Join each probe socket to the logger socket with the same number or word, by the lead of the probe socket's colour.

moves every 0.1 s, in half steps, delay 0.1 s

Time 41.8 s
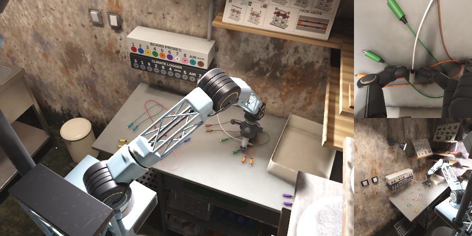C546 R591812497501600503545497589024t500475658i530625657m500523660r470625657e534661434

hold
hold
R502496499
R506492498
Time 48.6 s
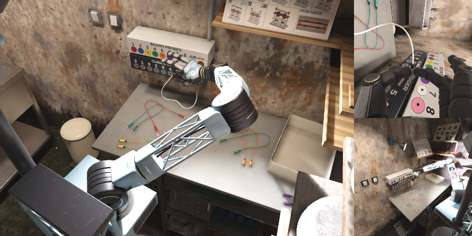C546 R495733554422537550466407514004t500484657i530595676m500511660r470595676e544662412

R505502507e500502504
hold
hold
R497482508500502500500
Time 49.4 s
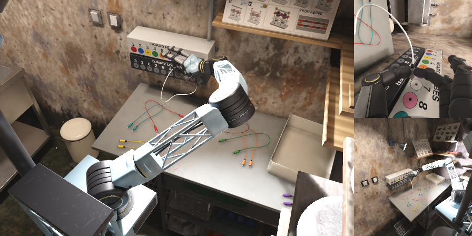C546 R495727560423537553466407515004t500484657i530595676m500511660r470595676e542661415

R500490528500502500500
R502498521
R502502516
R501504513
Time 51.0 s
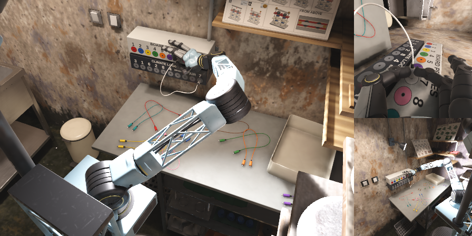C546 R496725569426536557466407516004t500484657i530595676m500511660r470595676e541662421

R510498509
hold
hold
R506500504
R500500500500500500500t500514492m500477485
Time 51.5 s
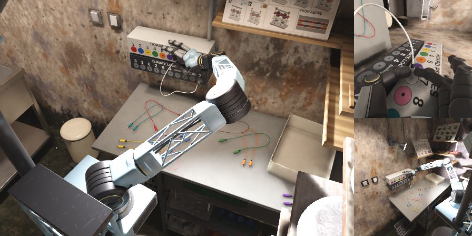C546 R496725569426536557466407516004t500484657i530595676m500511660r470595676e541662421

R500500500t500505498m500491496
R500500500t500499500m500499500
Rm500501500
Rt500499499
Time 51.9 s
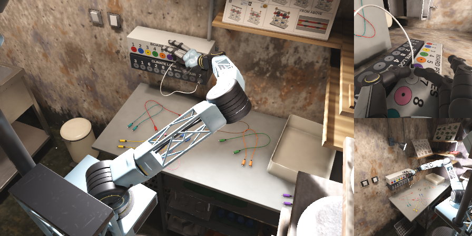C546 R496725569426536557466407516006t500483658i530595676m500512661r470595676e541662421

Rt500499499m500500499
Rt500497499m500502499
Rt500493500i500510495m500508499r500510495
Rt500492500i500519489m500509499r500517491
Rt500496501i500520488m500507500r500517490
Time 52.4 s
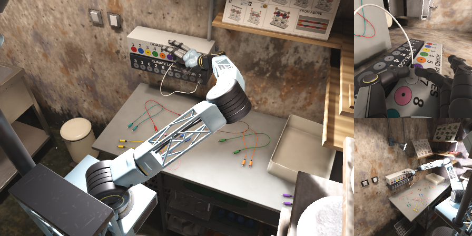C546 R496725569426536557466407516012t500479657i530596675m500515660r470596675e541662421

Rt500500501i500519487m500502500r500516489
Rt500502500i500513491r500514489
Rt500502500i500508494r500511492
Ri500504496r500507494
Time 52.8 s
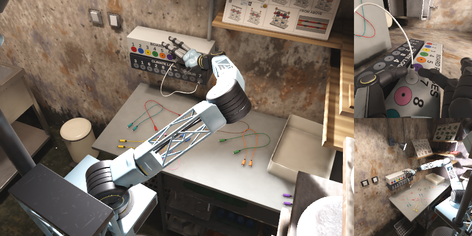C546 R496725569426536557466407516022t500476658i530620661m500521660r470617663e541662421

Rr500503497
Ri500504496
Ri500505496
Rr500503497
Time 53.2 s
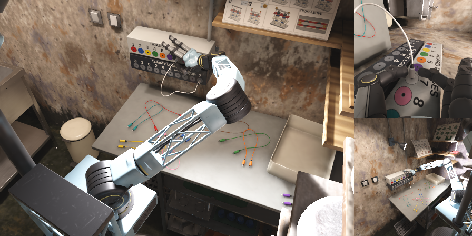C546 R496725569426536557466407516021t500477658i530620661m500521660r470620661e541662421

R496500495502504499500i500505496r500503497
R495502491504508499500i500501498r500503497
R493500488506512498500r500506494
R491502488506512498500i500501499
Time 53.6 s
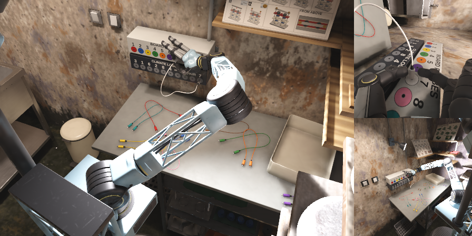C546 R495725569428536559466407516021t500477658i530625657m500521660r470618663e541661419

R491502488506510498500i500503497
R494500490504508499500i500503497
Ri500504496
hold
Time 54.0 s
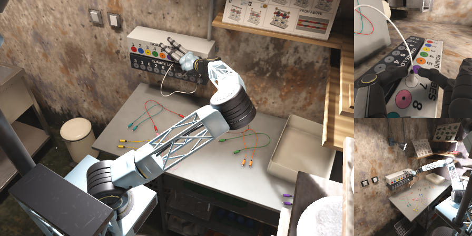C546 R494726566433535566466407515021t500477658i530621660m500521660r470619662e543661413

Ri500505496
Rt500503500m500497500
Rt500505500m500496500
Rm500496500
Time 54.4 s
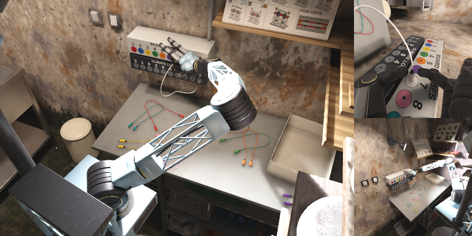C546 R494725566434535566466407515020t500477658i530623658m500521660r470619662e543660412

Rt500504500m500496500
Rt500503500m500496500
Rt500503500m500496500
Rt500504500m500496501
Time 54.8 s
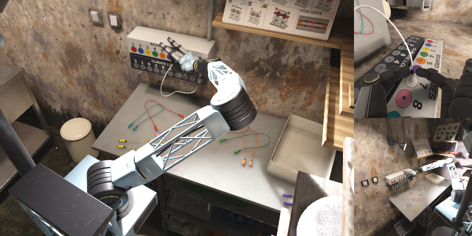C546 R494725566434535566466407515010t500482658i530625657m500516660r470619662e543660412

Rt500504500m500496501
Rt500499499m500495500
Rt500500499m500499499
Rt500507496i500497502m500489493r500504497
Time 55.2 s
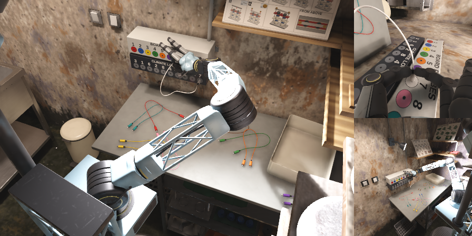C546 R494726566434535566466407515004t500484658i530625657m500512661r470619662e543660412

Rt500514492i500494505m500480486r500501500
Rt500519488i500493506m500473480r500496503
R500500500t500516489i500492506m500475482r500491507
Rt500514492i500492506m500478486r500491507
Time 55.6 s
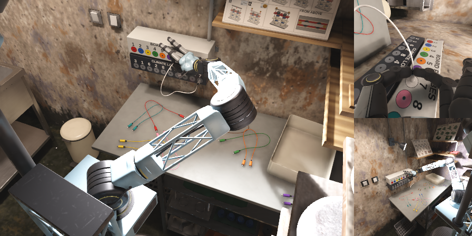C546 R494726566434535566466407515001t500486657i530620661m500510659r470619662e543660412

Rt500515491i500492506m500476484r500495504
Rt500517489i500492505m500473481
Rt500518488i500492505m500472479r500498501
Ri500492505
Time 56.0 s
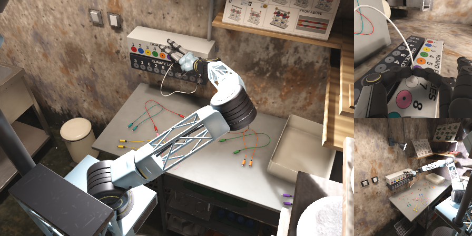C546 R493726566433535566466407515000t500486657i530611668m500510660r470609670e543661412

R503498501t500519488i500492505r500498501
R506496500i500492505r500496502
R510494503
R511496506m500471479r500495502
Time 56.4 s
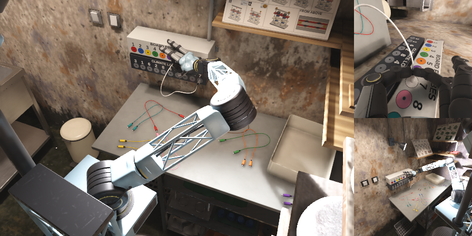C546 R494726566433535566466407515000t500486657i530601674m500510660r470606671e543660412

R511498511502502499500i500499500r500495502
R512498515r500495503
R513496516m500471478r500494503
R513498516i500498501r500495502
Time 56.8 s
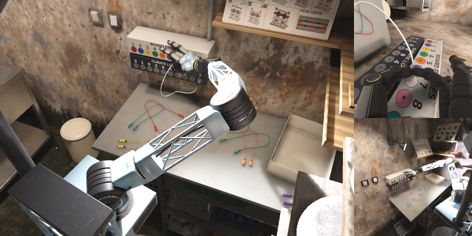C546 R494725567433535566466407515000t500486658i530598675m500510660r470600674e543661413

R511498517i500497501r500498501
R514498520r500498501
R515498522
hold
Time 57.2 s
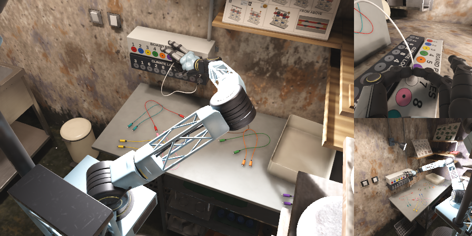C546 R495725567433535566467407515000t500486658i530595676m500510660r470596676e543661413

hold
R506498510
R501500502500500500500m500472479
R500500500t500512492i500508496m500480486r500508496e496494501
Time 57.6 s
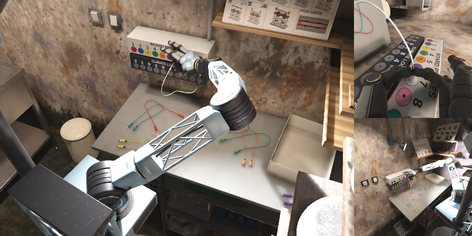C546 R495725567434535566467407515000t500486658i530595676m500510660r470595677e543661413

Rt500499498i500517491m500498495r500520488
Rt500490502i500522487m500511500r500521488
Rt500488502i500522485m500514500r500516489
Rt500488502i500515489m500515501r500514489
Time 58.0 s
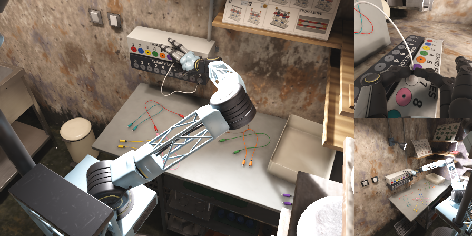C546 R495725567433535566467407515008t500482658i530613667m500514659r470614666e543660413

Rt500494500i500509492m500507501
Rt500498499m500502500
Rt500501499m500499500
Ri500503497
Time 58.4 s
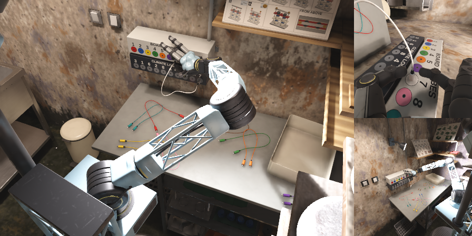C546 R495725567433535566467407515026t500474658i530621660m500524660r470624658e543660413

Ri500503497m500499500
Ri500503497
hold
Rt500501500i500506495m500499500
R499498498i500506495m500498500
R499498496502500499500t500505498i500503497m500492497r500496503
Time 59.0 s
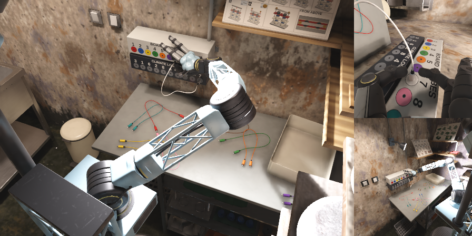C546 R495725567433535566467407515024t500475658i530620661m500523660r470624657e543660413

R499498496t500502500i500503497m500498500r500501500
Rt500504500m500496500
Rt500503501m500497502
Rt500503501
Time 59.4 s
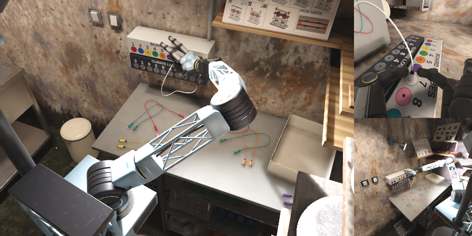C546 R495725567433534566466407514016t500479657i530624658m500518659r470624658e543660412

Rt500504500m500496500
Rt500504500m500495500
Rt500504500m500495500
Rt500504500m500495500
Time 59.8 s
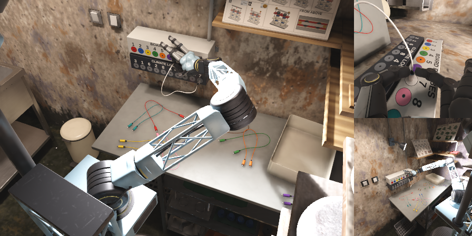C546 R494725567433534566466407514008t500482658i530624657m500513660r470624657e543660412

Rt500499500m500495500
Rt500503498i500499501m500495497r500499501
Rt500510494i500494505m500484490r500494505
R500500500t500517489i500493506m500476482r500493506
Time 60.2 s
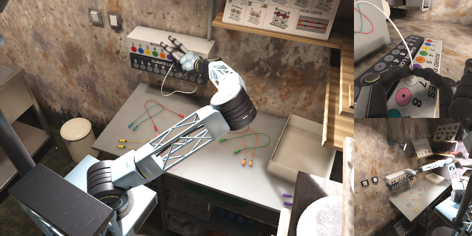C546 R494725567433534566466407514003t500483658i530624657m500509660r470624657e543660412

Rt500519488i500492506m500473479r500492506
Ri500492506m500473480r500492506
Rt500519488i500492506r500492506
Ri500492505m500473481r500492505
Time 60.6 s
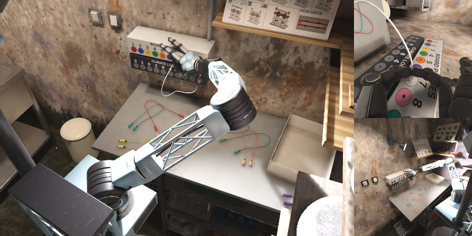C546 R494725567433534566466407514000t500485658i530615665m500508659r470615665e543661412

Ri500492505r500492505
Ri500492505r500492505
Ri500492505r500492505
R503498501t500519487i500492505r500492505
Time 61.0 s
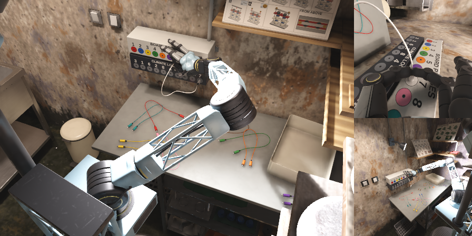C546 R494725566433534566466407514000t500485658i530605671m500508659r470605671e543660412

R505498502i500492504r500492504
R506498504
R507500508
R509500512i500497501r500497501
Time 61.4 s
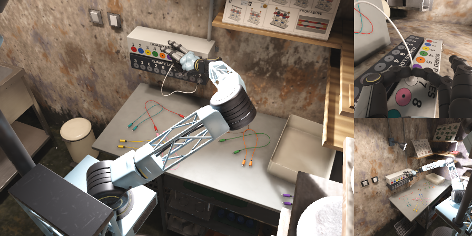C546 R494725567433534566467407514000t500485658i530597675m500508659r470597675e543661413

R512498515
R514498518
R515500522
R516500524
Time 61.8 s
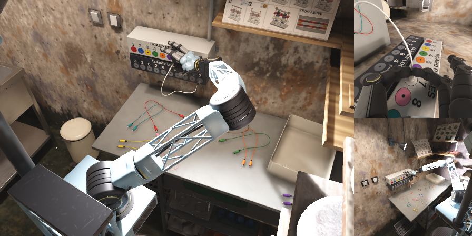C546 R494725567433534565467407514000t500485658i530594676m500508659r470594676e543661413

R519500527
hold
R519500527
hold
hold
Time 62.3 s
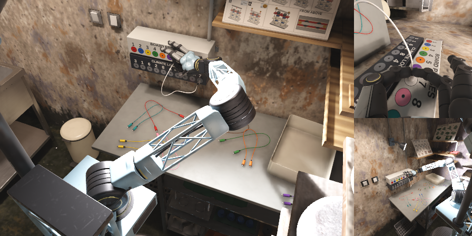C546 R494725567433534565467407514000t500485658i530594676m500508658r470594676e543661414

R510500513
R501498502500500500500t500519488
R498500501t500513492i500508496m500482488r500508496
Rt500500498i500520489m500500497r500517491
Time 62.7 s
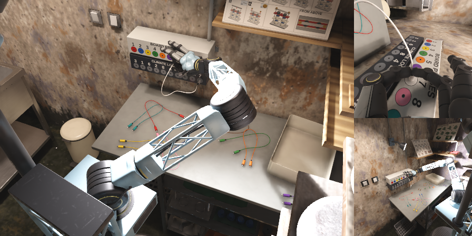C546 R494725567433534566467407514000t500485658i530594676m500507659r470594676e543661413

R501498502t500491501i500522487m500513501r500525484
Rt500489501i500520486m500516501
Rt500489501i500514489m500516502r500514490
Rt500494500m500507501r500507495
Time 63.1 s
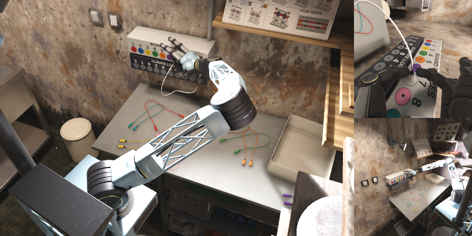C546 R495725567433534566467407514018t500478658i530618663m500519659r470618662e543661413

Rt500498499i500505496r500505496
Rm500499500
Rt500501500
hold
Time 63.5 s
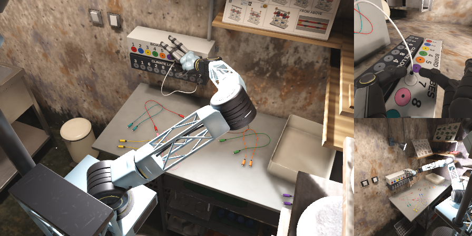C546 R494725567433534566467407514026t500475657i530624657m500523660r470624657e543661413

hold
R505496481
R509490458
R501482425
R486476403
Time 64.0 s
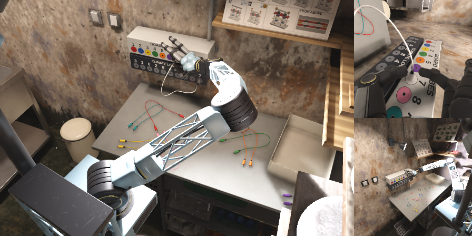C546 R495724563433534566467407514025t500475658i530625657m500523660r470624657e544659409

R465466383e488448393
R452462381497500499500e473436392
R458478420488506492500e456426431
R471498469479514485500e440416478
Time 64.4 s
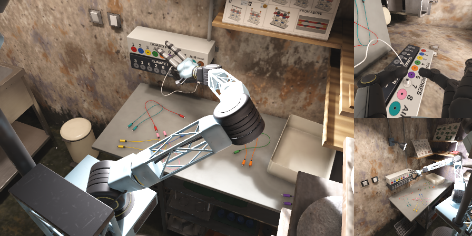C546 R490717540434535566466407515025t500475658i530625657m500523660r470624657e541650388

R479508495473516480500e426408509
R480510497472518479500e414406521
R481510495473520480500e404406524
R478512498474522482500e398410529
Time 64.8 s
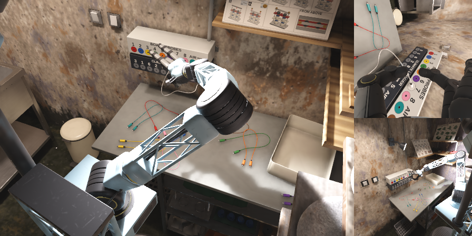C546 R485719536447553566458416534025t500475658i530625657m500523660r470625657e527632386

R476514499476524483500e390416532
R477516496476526483500e382420538
R480514497479524485500e385432536
R480512499483522489500e405448531
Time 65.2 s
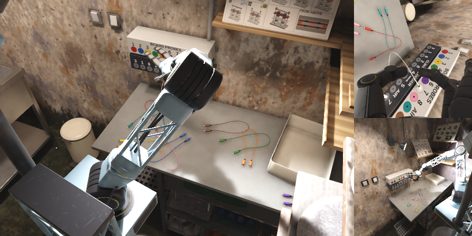C546 R481722535465570562457429555025t500475658i530625657m500523660r470625657e506615392

R485512499486522492500e420462527
R487512499489520494500e426468525
R484514498489520494500e427472526
R482514498489520494500e425474527
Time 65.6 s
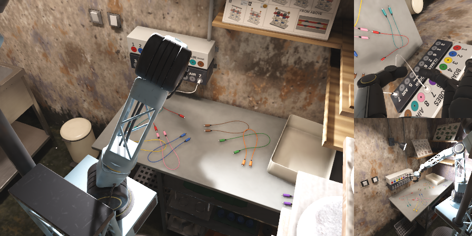C546 R478725535478578559463438569025t500475658i530625657m500523660r470625657e489606398

R484512498489520494500e425478527
R485512499491520493500e432482524
R487512501492518495500
R487512499492518497500
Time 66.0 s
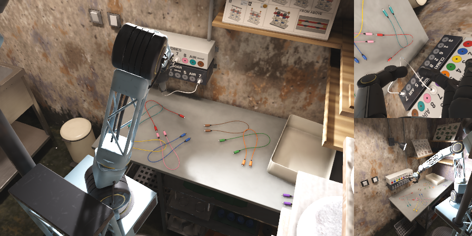C546 R475728534490583555471445578025t500475658i530625657m500523660r470625657e475602403

R487512499493518498500
R485512499494518496500e455494517
R487512499494518496500
R489512498492518497500
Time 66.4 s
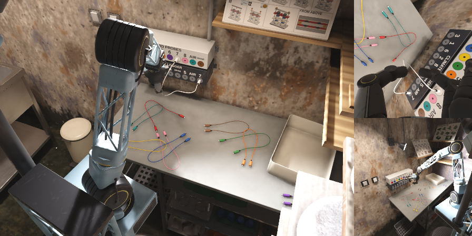C546 R472731534498586552481449584025t500475658i530625657m500523660r470625657e465600408

R487512499493518498500
R485514499493522498500e469500521
R485516499493524498500e475502523
R485518499493526498500e475502525
